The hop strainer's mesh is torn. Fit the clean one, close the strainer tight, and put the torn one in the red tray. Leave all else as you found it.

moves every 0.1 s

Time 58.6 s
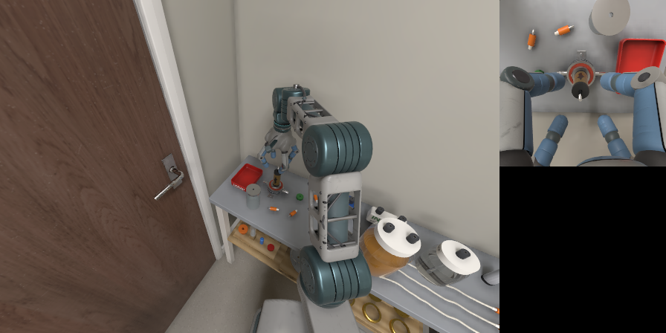C546 R527638390500600500475500597068t500457657i543500657m500543657r457500657e538562320

R508501506
R504500503
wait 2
R500500500
hold
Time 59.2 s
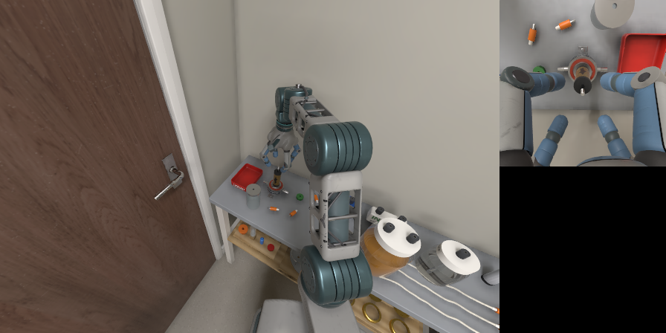C546 R529638392500600500476500597068t500457657i543500657m500543657r457500657e539562321

R500505500t500510500i489500500m500489500r511500500
R500513500
R500520499t500500501i498500500m500498500r502500500
R500524499t500506499i489500497m500489497r511500497
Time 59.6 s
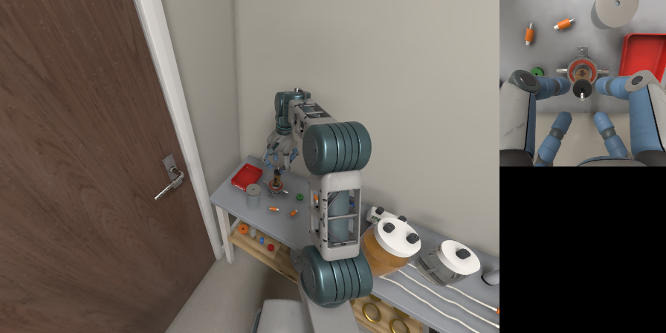C546 R529643391500600500476500597052t500464657i535500657m500535657r465500657e539563322

R500523499t500502500i496500499m500496499r504500499
R500519500t500511497i485500496m500485496r515500496
R500514500t500501501i501500502m500501502r498500502
R501509500t500505499i494500499m500494499r506500499
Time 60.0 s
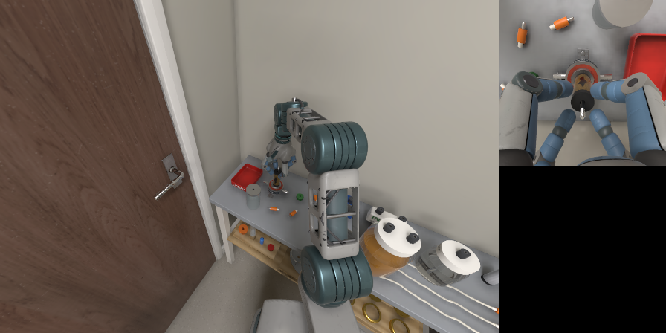C546 R529651391500600500476500597037t500470656i526500655m500526655r474500655e539564323

R501505500t500497502i506500503m500506503r494500503
Rm500505501
hold
hold
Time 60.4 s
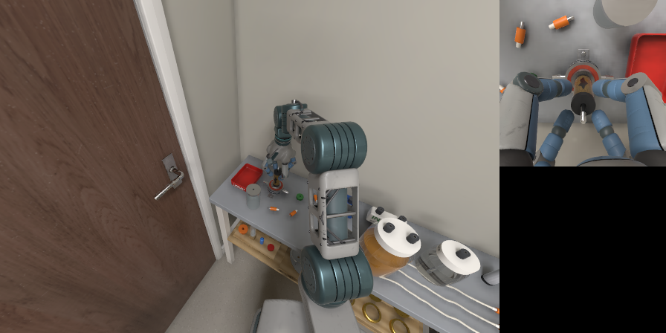C546 R529653391500600500476500597044t500468657i530500657m500531657r470500657e539564324

Rt500505500i495500500m500495500r505500500
Rm500495500
Rt500506500i494500500r506500500
Rt500505500i494500500m500495500r506500500
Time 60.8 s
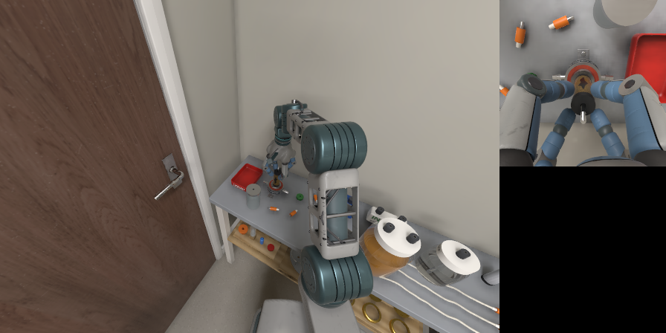C546 R529653391500600500476500597036t500473658i527500658m500528657r473500658e539564324

Rt500505500i495500500m500495500r505500500
Rt500506500i494500500r506500500
Rt500506500i499500500m500495500r501500500
Rt500502499i495500498m500497499r505500498
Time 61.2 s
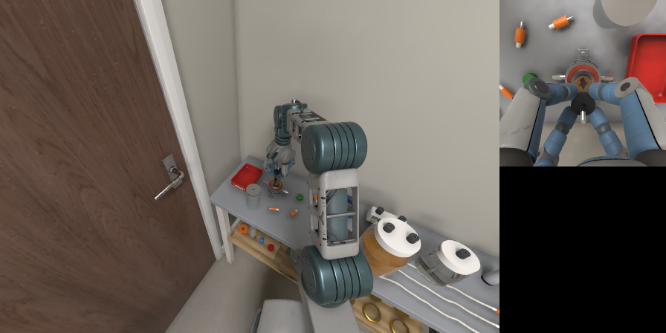C546 R529653391500600500476500597028t500478658i524500659m500525658r476500659e539564324

Rt500505497i489500495m500491496r511500495
Rt500509495i483500492m500485493r516500492
R500495500t500510495i483500492m500485493r517500492
R500488500m500485493
R500477500
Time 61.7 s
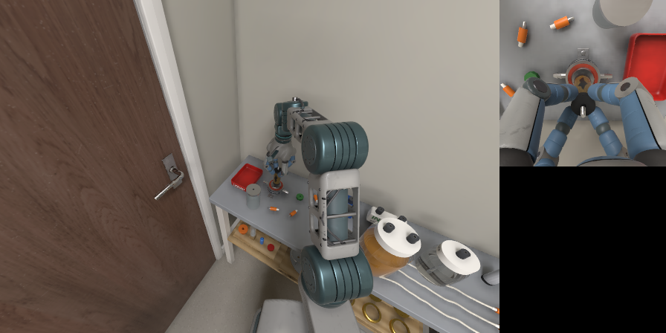C546 R529650391500600500476500597026t500479657i522500658m500523657r478500658e539564323

R500467499
R500457500
R500451500
R501450497
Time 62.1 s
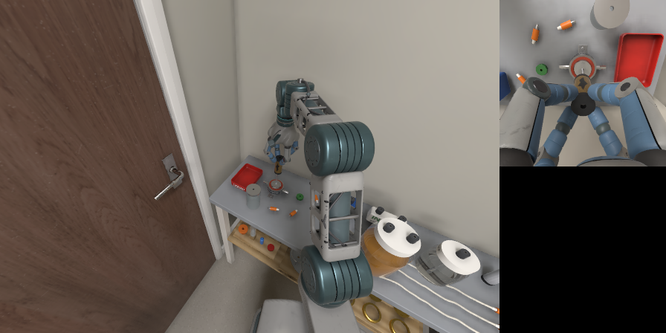C546 R529633391500600500476500597026t500478657i522500658m500523657r478500658e539562320

R504452490
R510464478
R517483463
R521497453
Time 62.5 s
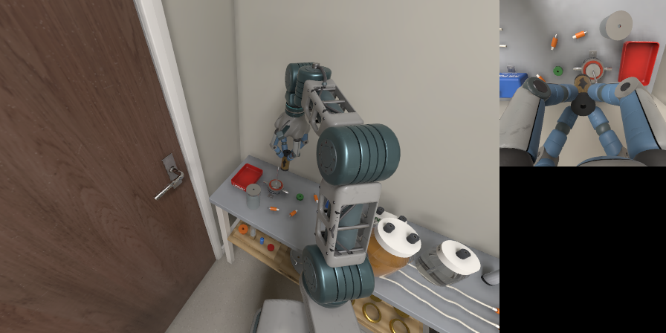C546 R534618380500600501476499597026t500478657i522500658m500523657r478500658e542557310

R523501450
R523502451
R523503451
R522508453
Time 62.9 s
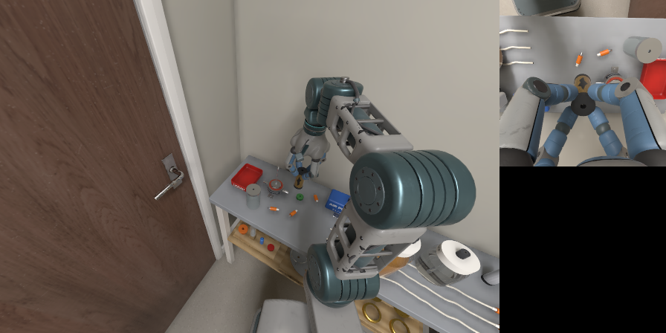C546 R542619361500600501476499597026t500478657i522500658m500523657r478500658e548552289

R520518457
R515531467
R509543481
R504551492e497500504
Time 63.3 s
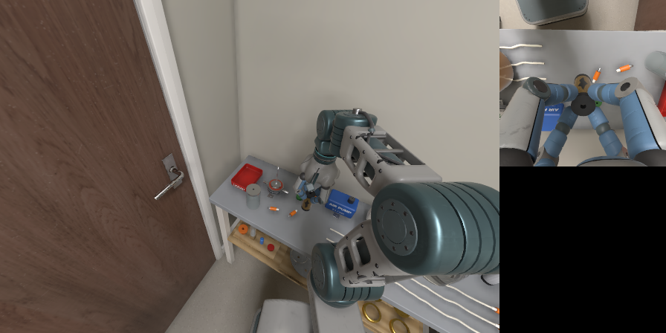C546 R549635347500600500475500597026t500478657i522500658m500523657r478500658e550552276

R502554498
R500550500
R500545500
R500537500
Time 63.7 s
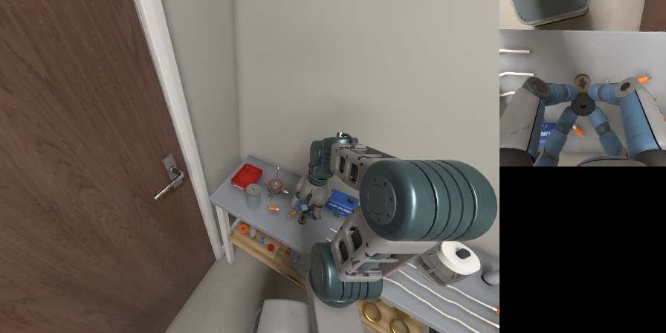C546 R549656346500600499476501597026t500478657i522500658m500523657r478500658e549552284

R500526500
R500516500
R500509500
R500505500
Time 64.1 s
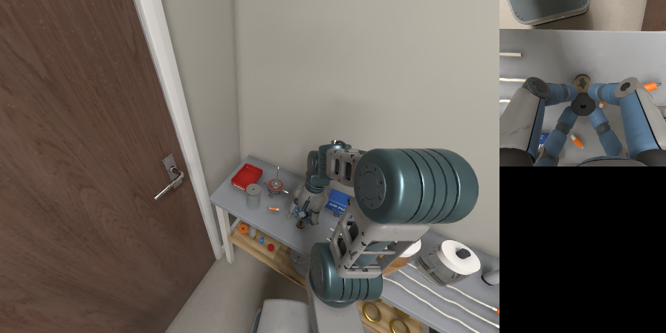C546 R549662346500600500476500597026t500478657i522500658m500523657r478500658e550552290

R500502500
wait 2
Rt500504498i492500496m500492496r508500496
Rt500499500i501500500m500500499r499500500
Rt500498500i502500500m500502500r498500500
Rt500496500i504500500m500504500r496500500
Rt500490500i511500500m500510500r490500500
Rt500489500i511500500m500511500r489500500
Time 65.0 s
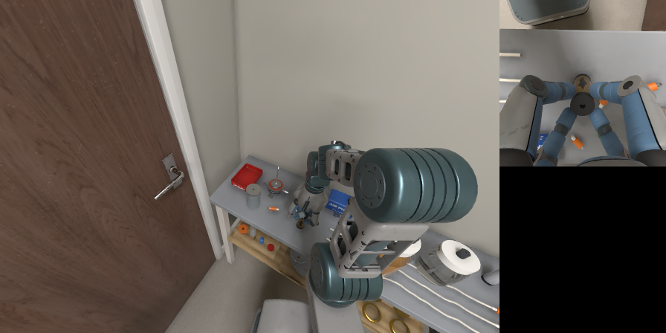C546 R549662346500600500476500597036t500473657i527500658m500528657r473500658e550552290

R500499500t500492500i508500500m500507500r492500500
Rt500497500
hold
hold
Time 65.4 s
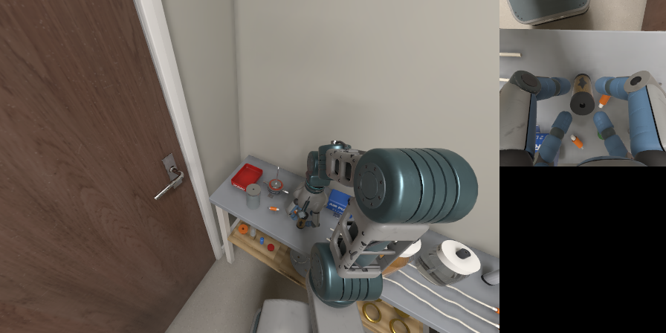C546 R549662346500600500476500597050t500465657i535500658m500535657r465500658e550552290

R500495500
R500485500
R500470500
R500456500
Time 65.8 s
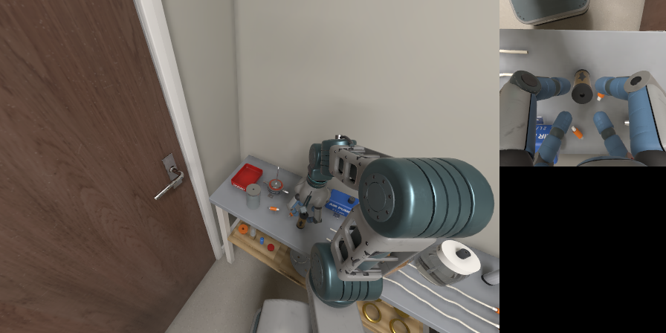C546 R549653346500600500476500597050t500466657i535500658m500535657r465500658e550552285

R501446500
R501440500
R508440497
R520444493
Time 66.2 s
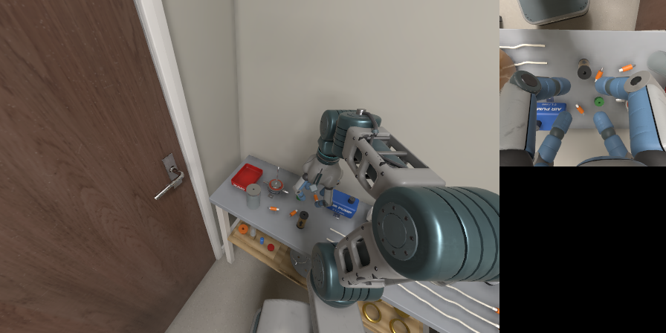C546 R552628346500600501475499597050t500466657i535500658m500535657r465500658e550553275

R536459487
R551479482
R559493480
R562499479
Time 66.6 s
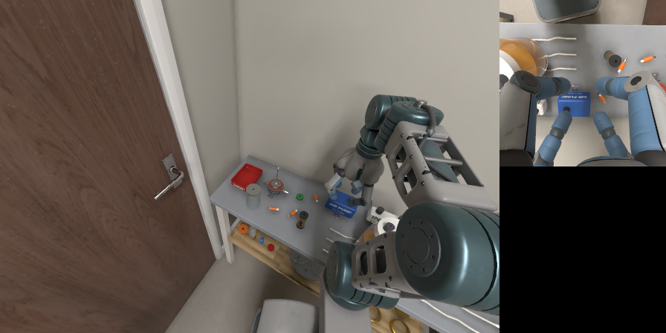C546 R570620339500600500475499597050t500466657i535500658m500535657r465500658e554554269

R561501479
R561501479500501499500
R561500479
R561500479
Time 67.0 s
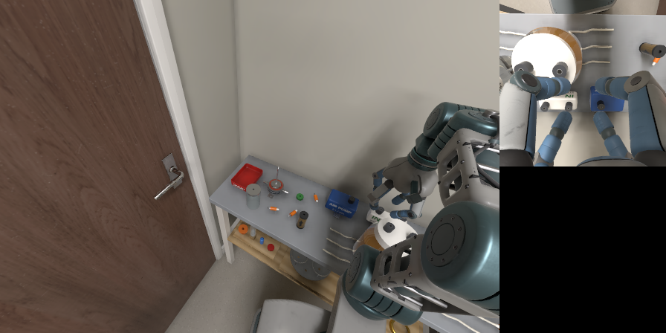C546 R596620330500600501476499597050t500466657i535500658m500535657r465500658e561553267

R561501479
R561501480
R561501479
R561501479
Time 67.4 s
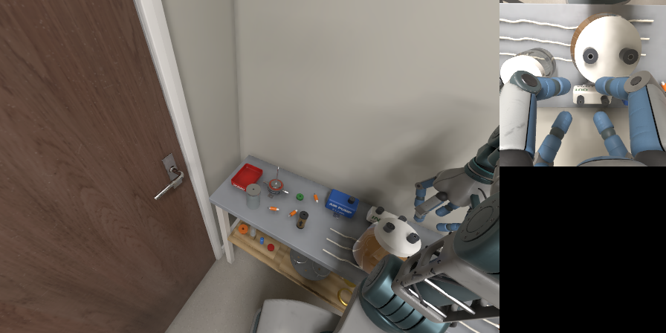C546 R622620321500600500476499597050t500466657i535500658m500535657r465500658e572552269

R561501479
R561501480
R561501480
R561500479
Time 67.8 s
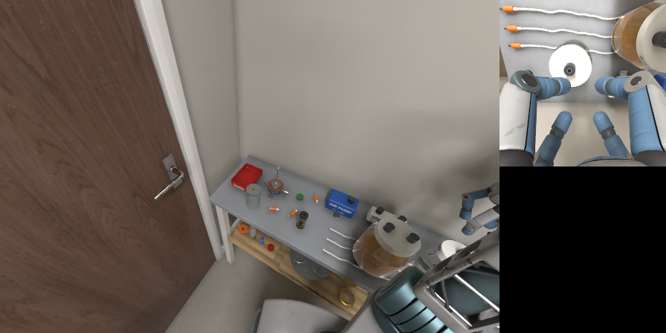C546 R652621311499600500476500597050t500466657i535500658m500535657r465500658e588552272

R561500479
R561501480
R561502480500500499500
R561504480
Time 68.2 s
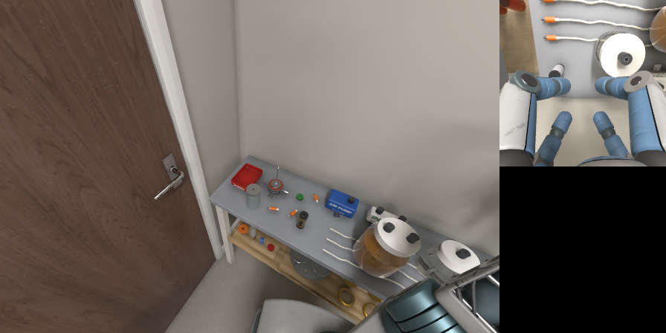C546 R678621302499600500476500597050t500466657i535500658m500535657r465500658e609557274

R553516483
R539536488
R523549494
R510553499
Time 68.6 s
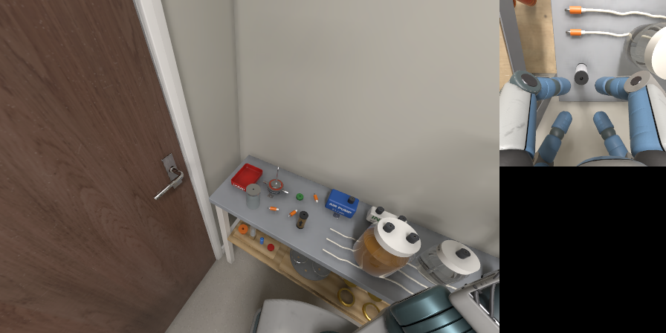C546 R692637296499600500476500597050t500466657i535500658m500535657r465500658e624566273

R502547501
R499535503
R498522502
R499513502
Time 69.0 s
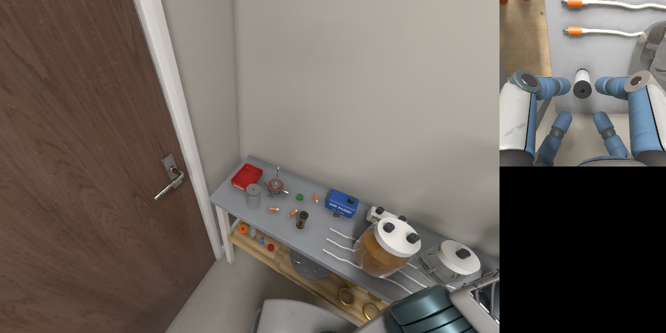C546 R692650297500600500476500597050t500466657i535500658m500535657r465500658e626567274

R499507501
hold
hold
hold
R502509502t500502500i496500499m500498500r504500499
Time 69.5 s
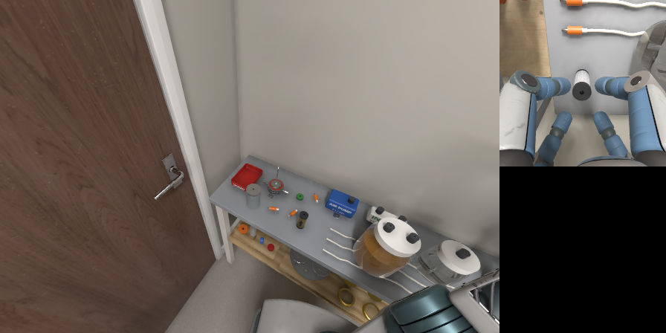C546 R692651297500600500476500597050t500466657i535500658m500535657r465500658e626567274

R503519503t500505498i491500497m500493498r509500497
R503523502t500501500i496500499m500498500r504500499
R501520501t500505499i492500498m500493498r508500498
R500514500t500499501i503500501m500502501r497500501
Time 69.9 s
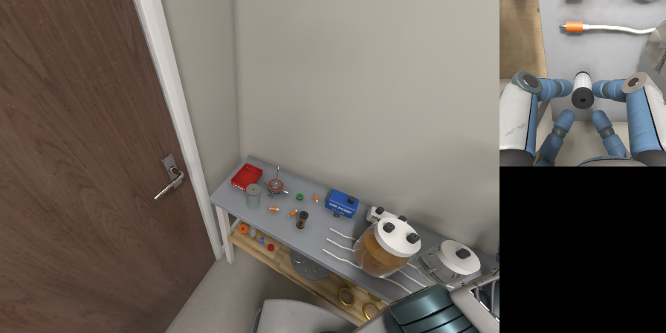C546 R693660298500600500476500597043t500469657i529500656m500530656r471500656e629570276

R500508500
R500504500
Rr497500501
R500500500
